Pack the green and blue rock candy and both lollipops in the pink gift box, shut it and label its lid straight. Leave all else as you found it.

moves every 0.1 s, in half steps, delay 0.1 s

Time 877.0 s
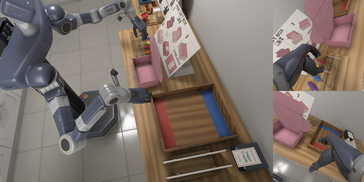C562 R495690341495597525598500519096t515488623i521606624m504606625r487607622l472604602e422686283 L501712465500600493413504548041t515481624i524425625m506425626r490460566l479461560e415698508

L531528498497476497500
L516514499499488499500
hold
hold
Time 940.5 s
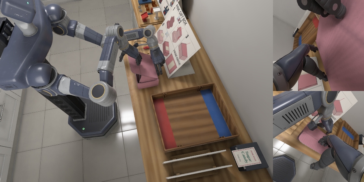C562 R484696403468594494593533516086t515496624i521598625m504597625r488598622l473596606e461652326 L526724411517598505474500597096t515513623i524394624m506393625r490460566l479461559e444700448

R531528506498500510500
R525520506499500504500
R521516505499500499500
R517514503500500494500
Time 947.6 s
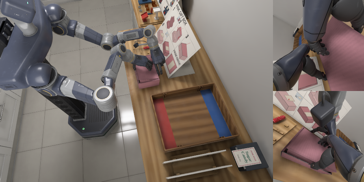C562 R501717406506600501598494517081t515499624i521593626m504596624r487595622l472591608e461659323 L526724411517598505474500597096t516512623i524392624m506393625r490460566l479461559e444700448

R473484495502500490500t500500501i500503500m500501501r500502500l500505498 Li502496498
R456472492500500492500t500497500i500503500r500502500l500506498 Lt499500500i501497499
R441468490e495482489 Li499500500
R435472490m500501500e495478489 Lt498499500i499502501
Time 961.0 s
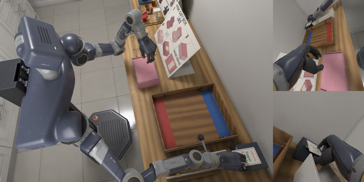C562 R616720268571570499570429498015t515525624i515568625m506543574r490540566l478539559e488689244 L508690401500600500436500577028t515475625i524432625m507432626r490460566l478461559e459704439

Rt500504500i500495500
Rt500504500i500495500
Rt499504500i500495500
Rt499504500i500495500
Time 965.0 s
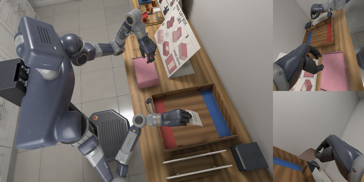C562 R552690315588548501548412500000t515539623i517551624m506545564r490542557l478541552e469712243 L508690401500600500436500577028t515475625i524432625m507432626r490460566l478461559e459703439

R419494545e511522531
R436496534500500503500
R456498523500500503500
R477500514
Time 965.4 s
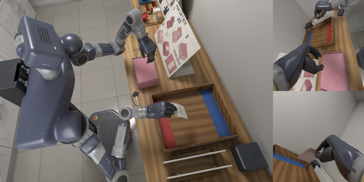C562 R538689322587550502550413500000t515539623i517551624m506545564r490542557l478541552e470716248 L508690401500600500436500577028t515475625i524432625m507432626r490460566l478461559e459704439

hold
hold
R499498499
hold
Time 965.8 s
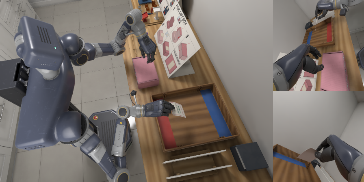C562 R538689323587550501550413500000t515539623i517551624m506545564r490542557l478541552e471717249 L508690401500600500436500577028t515475625i524432625m507432626r490460566l478461559e459704439

B497506499
B492516497
B486528495
B481538493
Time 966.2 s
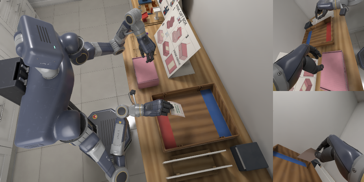C562 R534689326587550501550413500000t515539623i517551624m506545564r490542557l478541552e465716254 L505690405500600501437499578028t515475625i524432625m507432626r490460566l478461559e455704444

B477545492
B474551491
B472554490
B472555490
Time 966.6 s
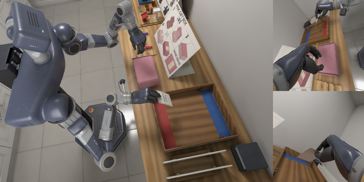C562 R518689343587550498550413499000t515539623i517551624m506545564r490542557l478541552e448717272 L491690423500600500439500579028t515475625i524432625m507432626r490460566l478461559e443704462

B473553490
B475549491
B479542493
B483534494
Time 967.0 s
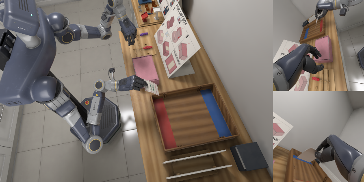C562 R502689360587550496550413498000t515539623i517551624m506545564r490542557l478541552e431716290 L478690441500600500441500581028t515475625i524432625m507432626r490460566l478461559e432704480

B488524495
B493512497
hold
hold
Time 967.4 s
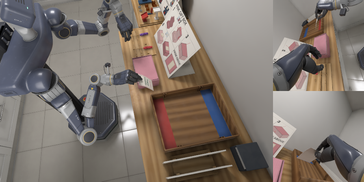C562 R498689365587550495550413497000t515539623i517551624m506545564r490542557l478541552e426716296 L474690445500600500442500581028t515475625i524432625m507432626r490460566l478461559e429704486

hold
Rt502505498
hold
hold
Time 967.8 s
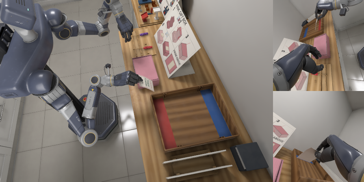C562 R498689364587550495550413497000t516539623i517551624m506545564r490542557l478541552e426716296 L475690445500600500442500581028t515475625i524432625m507432626r490460566l478461559e429704486

hold
hold
R501504521500498500500 L511502492500502500500e501492507
R503506547 L527504485500504500500e503480514
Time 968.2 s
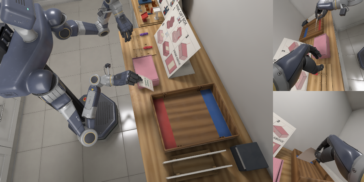C562 R498689366587550496550413497000t516539623i517551624m506545564r490542557l478541552e427717297 L476690444500600500443500582028t515475625i524432625m507432626r490460566l478461559e429703486

R506510569500496500500 L546506481500508500500e507470516
R508514586503494500500 L558510474500510500500e512462516
R510516594503494500500 L564512469499510499500e520462506
R508516592500494500500 L567510469499510499500e527472488
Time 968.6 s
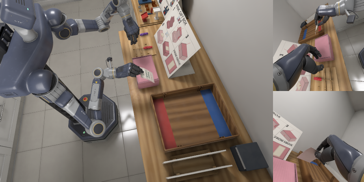C562 R501693384586550499550414498000t516539623i517551624m506545564r490542557l478541552e437719312 L488692439499600500448499586028t515475625i524432625m507432626r490460566l478461559e432695489

R507516585500494500500 L567510469499510499500e536474474
R506518575503494500500 L567510466500510497500
R505526551 L567510466500510497500
R500536525 L567510466499510499500
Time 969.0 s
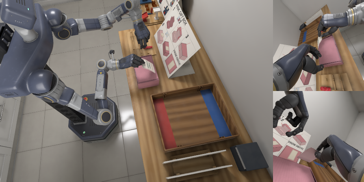C562 R503697401586551503551414499000t516539623i517551624m506545564r490542557l478541552e443719324 L503695432499600500455500589028t515475625i524432625m507432626r490460566l478461559e440689482

R494540508e490508496 L566512464499510499500
R490540498e486508488 L564512463501510499500
R483538494e480512488 L559518457501508499500
R476536493e478514488 L548526451500506497500
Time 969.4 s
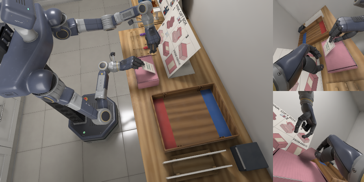C562 R501706402586550503550414499000t516539623i517551624m506545564r490542557l478541552e440721323 L518698424499600500462499592028t515475625i524432625m507432626r490460566l478461559e448682472

R476534493e480514488 L529534450500504497500
R479532495 L514534451
R484530498 L505528462
R487526498 L500518475
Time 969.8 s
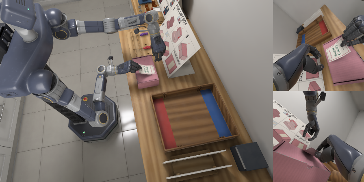C562 R497714401586550503550414499000t516539623i517551624m506545564r490542557l478541552e436724321 L523706414500600500463499593028t515475625i524432625m507432626r490460566l478461559e450683464

R490514498 L499508487
R496504499
L497498500
hold
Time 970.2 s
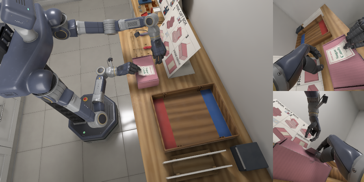C562 R496716400586550503550414499000t516539623i517551624m506545564r490542557l478541552e434725321 L523707412500600500463500593028t515475625i524432625m507432626r490460566l478461559e450683464

hold
hold
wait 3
Rt502514495i502488495m500500501r500500501l501500501 L489510486501504501500
Rt504526488i505476487 L479524473504508501500
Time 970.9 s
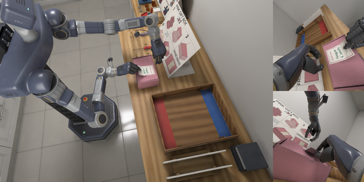C562 R496716400586551503551414499000t516539623i517551624m506545564r490542557l478541552e435725321 L523707412500600500464500593028t515475625i524432625m507432626r490460566l478461559e450684463

Rt506535480i508467479 L474532464504508501500
Ri508467478m500500499r499501499l500500499 L474536464504508501500
Rt506534480i508467478m500500498r499501498 L482532476503506500500
Rl500500498 L490526490
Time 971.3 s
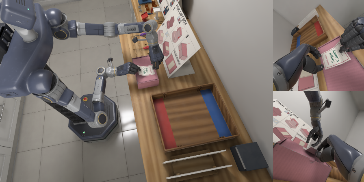C562 R496716400586551503551414499000t516542622i517550624m506545565r490543558l479541552e435725321 L518714405499600504470496595028t515475625i524432625m507432626r490460566l478461559e449689461

L494524497500502500500
R499498499t504526487i506474485 L497522500
R500496497t501509496i502490496l500500501 L499512499
R501492499t500499500i500501500
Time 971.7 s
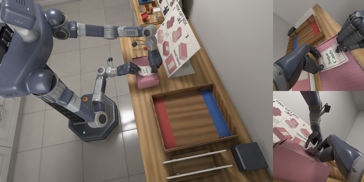C562 R496716400586550503551414499000t516541623i517550624m507545563r490543556l478541551e435725321 L517719404499600503471496596027t515475625i524432625m507432625r490460566l478461559e449691461

R504492499t500498500i500502500
R504492499t500497500i499503500 Lm499499500
R504492499t500496500i499504500
R501492499t499492501i499508500m500499505r500498503l501499503
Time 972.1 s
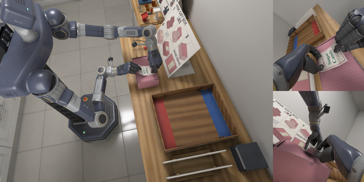C562 R497714400586550503551414499000t516538623i517553624m506545563r489543557l478541552e435724321 L517719404499600503471497596027t515475625i524433625m506432625r490460566l478461559e449691461

R490492498t499491502i499508501m500499504r500499503l500499503 Li500498501m500499500
R479494495t498492502m500498505r500498506l501498505
R475496494t498494501i499503501m500498504r500500504
R473496495t499500500m500499504r500501503l501499504
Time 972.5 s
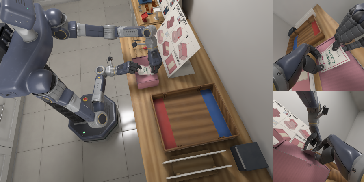C562 R494713399586550503551414499008t515529625i516561625m507543569r490541562l478539556e434725320 L517719404499600503471497596028t515475625i523433625m506431625r490460566l478461559e449691461

R470498495t500503500r500500502 Li500497501
R469500494m500500502r500500502e494502494
R462504492m500501502e493502493
R455506491r500499501 Li501496501
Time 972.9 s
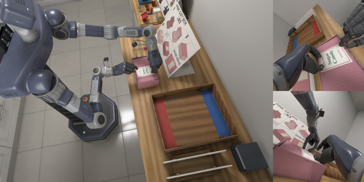C562 R488713398586550503550414499007t515531625i515562626m507542572r490541565l479539559e432726319 L517719404499600503471497596028t515475625i523433625m506431625r490460566l478461559e449691461

R459508492
R469506494m499501501r500499501
R482502495
R493500498
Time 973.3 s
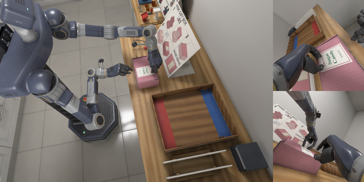C562 R480714397586550503550414499007t515531625i515562626m506543574r490540566l479539559e430727318 L517719404499600503471497596028t515475625i524433625m506431625r490460566l478461559e449691461

Li500495500
hold
hold
Lm500501500
R500512500499496504500
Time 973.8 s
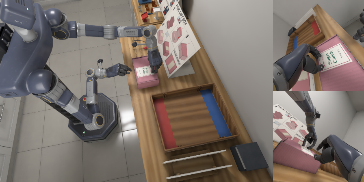C562 R480714397586550503550414499007t515531625i515562626m506544574r490540566l479539559e430727318 L517719404499600503471497596028t515475625i524432625m506431625r490460566l478461559e449691461

R501532499498492510500
R504546499497490514500 L497502500i501496502m501500501
R506554500495490515500
R513544502497492514500 L489502497
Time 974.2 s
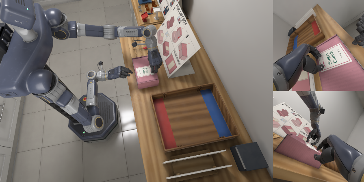C562 R481724397581558507558419505007t515531625i515562626m506544574r490540566l479539559e429725314 L517719404499600503471497596028t515475625i524432626m507432626r490460566l478461559e449691461

R520524503 L472504494
R516508502500498503500 L459506492m499500499
R504502501 L455506494i500498500
L453506492
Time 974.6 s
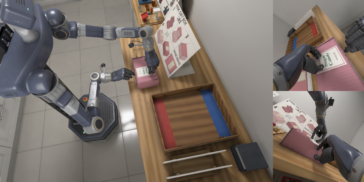C562 R484728397578562509561421507007t515531625i515562626m506544574r490540566l479539559e430725312 L511719402500600503471497596029t515475625i524429626m506432625r490460566l478461559e446695463

L453506492i500500499
L453506492i500501500
L455504494
L456504492i501501500
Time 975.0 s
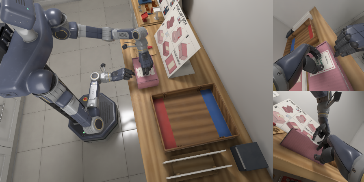C562 R484728398578562509561421507007t515531625i515562626m506544574r490540566l479539559e430725313 L501719400500600503471497596029t515475625i523430626m506432625r490460566l478461559e442701466

L459504492
R500500500 L469504497
L484504498501500501500
hold
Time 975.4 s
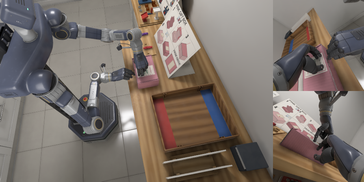C562 R484728398578562509561421507007t515531625i515562626m506544574r490540566l479539559e430725313 L496720399500600503470497595028t515475625i524432625m506432625r490460566l478461559e440704467

hold
R487486493 L496480501501500501500m501500501
R479472484t500497500i500504500 L494458503t500504500i500495501m501495501
R481464474499500501500t500489500i500512500 L490442515500496500500t500513500i500488500m500487500
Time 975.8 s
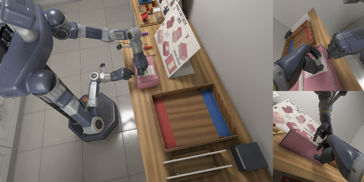C562 R482725396578562509561421507008t515530625i515563626m506544574r490540566l479539559e429724311 L495715400499600504470496595030t515475625i524430626m507431626r490460566l478461559e441702467

R487458463499498504500t500481500i500520500 L484440532500490500500t500520500i499481500m500480500
R497454448498496507500t500476500i499525500 L475450558499484499500t500525500i500476500m500476500e488490539
R505452436498496510500t500474500i499526500 L469462577499480499500t500525499i500475499m500475500e474502553
R508452434498496513500t500476498i500521498e496450429 L466468586499478499500t500518498
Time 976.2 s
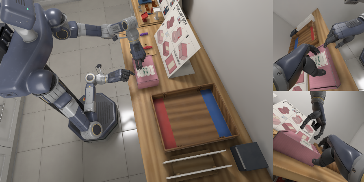C562 R481715385575566510565425509049t515504625i514592626m506544574r490540566l479539559e429718300 L491704411500600503460497591086t515503625i524402626m507403626r490460566l478461559e439700475

R510452432498496513500t501484498i501514498e487444426 L463468586497478500500
R510450429498496510500e474442425 L463468586499478501500
R510452429498496510500t500497499e466438427 L465470584500478500500e462496553
R510454435497496511500 L466470583499478499500m500499500e452476571
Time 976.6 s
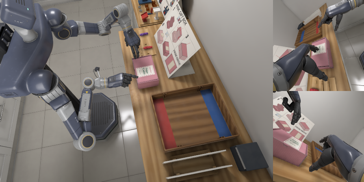C562 R484705370568572512571431512071t516488623i515605624m506544574r490540566l479539559e424705283 L483698430500600501444499583096t515512623i524395624m506394626r490460566l478461559e430701486

R508458442498496510500 L467472579497480500500e449474568
R505468456500496508500 L473478562499484501500e462482545
R502480470500498506500 L482486539500490500500e475484529
R500490486 L493492518e486490517
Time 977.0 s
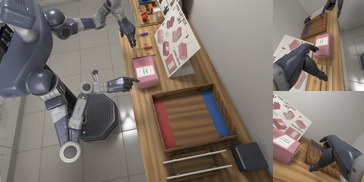C562 R485698360563576513575436515072t515488623i515605624m506544574r490540566l479539559e416693273 L478693444501600500435501576096t515512623i524395624m506394626r490460566l478461559e421697498

L497498506500498500500
hold
hold
hold
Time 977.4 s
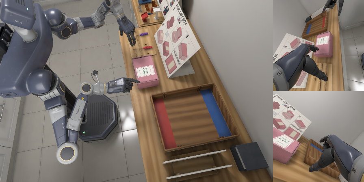C562 R485698359563577513575436515072t515488623i515605624m506544574r490540566l479539559e416692273 L478693445500600500434500575096t515512623i524395624m506394626r490460566l478461559e420696498

hold
hold
hold
hold
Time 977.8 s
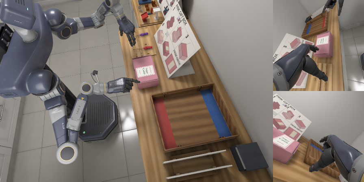C562 R485698359563577513575436515072t515488623i515605624m506544574r490540566l479539559e416692273 L478693445500600500434500575096t515512623i524395624m506394626r490460566l478461559e420696498

R499498499
hold
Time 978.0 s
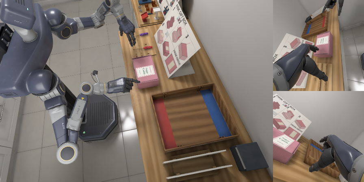C562 R485698359563577513575436515072t515488623i515605624m506544574r490540566l479539559e416692273 L478693445500600500434500575096t515512623i524395624m506394626r490460566l478461559e420696498

hold
hold
hold
hold
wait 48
done
